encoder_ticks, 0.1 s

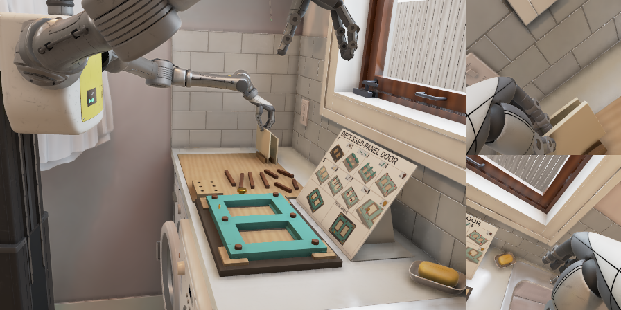R joints 79 74 -38 94 -104 96 -141, 627 -314 528, 0 0 -100, 99 -11 0, 104, tips 9 -10 133, 25 112 135, 7 113 135, -11 113 131. L joints 30 69 -28 72 67 -50 11, 679 660 153, 0 0 -100, -99 -12 0, 1, tips 17 -42 134, 24 -60 135, 7 -59 135, -11 -56 132. Torso joints 914. Base. Camera 423 -1147 560, 7 96 -28, 100 -6 5
2949,2894,1619,3113,862,3136,448,104,9,-10,133,25,112,135,7,113,135,-11,113,131,2392,2829,1730,2872,2809,1478,2177,1,17,-42,134,24,-60,135,7,-59,135,-11,-56,132,914,0,0,2048

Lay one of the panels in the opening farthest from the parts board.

2947,2895,1619,3114,862,3134,448,104,9,-10,133,25,112,135,7,113,135,-11,113,131,2386,2864,1729,2963,2798,1449,2241,1,19,-63,125,23,-49,131,6,-53,132,-11,-53,130,916,0,0,2048
